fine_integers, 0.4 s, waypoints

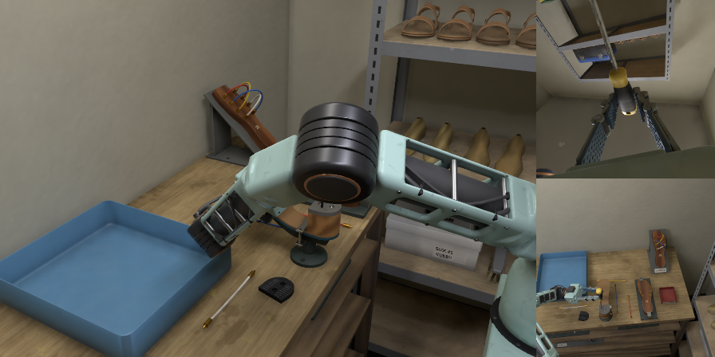R 448 -146 300, -35 -86 38, 93 -37 0, 33. Base. Camera 127 677 657, 42 -79 -45, -88 -47 0
44833,-14645,30037,11355,7659,-16912,3253,0,0,0

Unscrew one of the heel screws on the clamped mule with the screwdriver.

44921,-14611,29960,14179,9511,-15340,2775,2,-2,0
